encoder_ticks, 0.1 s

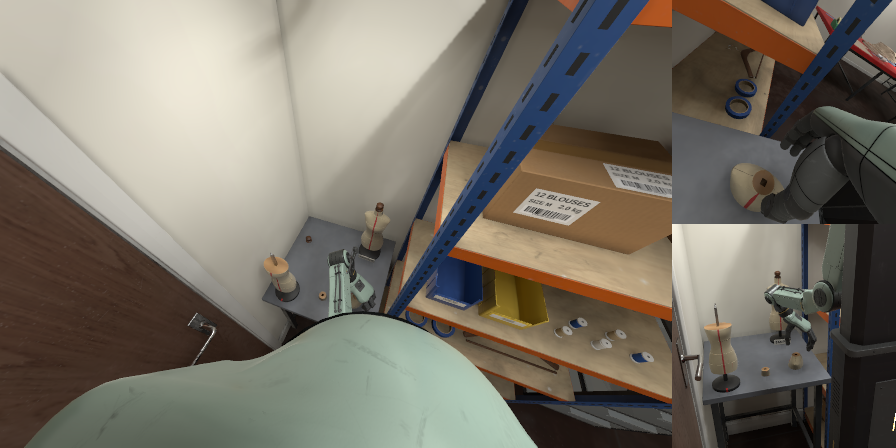R joints -22 7 77 -25 -101 131, 474 57 113, 10 10 -99, -33 -94 -12, 74, tips 20 9 149, 27 103 150, 5 103 150, -17 104 145. Torso joints 833. Base. Head 21 52. Camera 99 27 1085, 57 22 -79, 36 -93 0
1800,2129,2919,1766,900,3543,74,20,9,149,27,103,150,5,103,150,-17,104,145,833,0,0,2048,2287,2645

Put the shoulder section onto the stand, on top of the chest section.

1799,2131,2912,1766,905,3546,75,20,9,149,27,103,150,5,102,150,-17,104,145,833,0,0,2048,2287,2645
